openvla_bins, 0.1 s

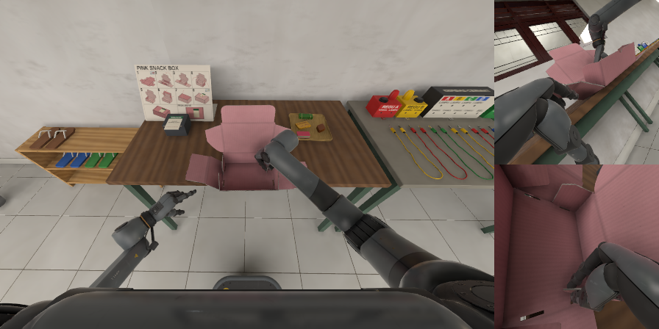R 87 14 775, 23 62 75, -74 -39 54, 0, tips 9 33 123, 23 43 122, 6 45 64, -14 43 55. L -255 155 711, 48 0 88, -44 86 24, 70, tips 17 13 122, 29 -103 124, 6 -43 75, -13 -40 67. Base. Head 0 52. Camera 1425, 0 -62 -78

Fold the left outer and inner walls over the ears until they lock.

128 128 128 128 128 128 0 128 128 128 128 128 128 128 128 128 128 128 128 127 120 132 126 130 135 185 128 128 128 128 128 128 128 128 128 128 128 128 128 128 128 128 128
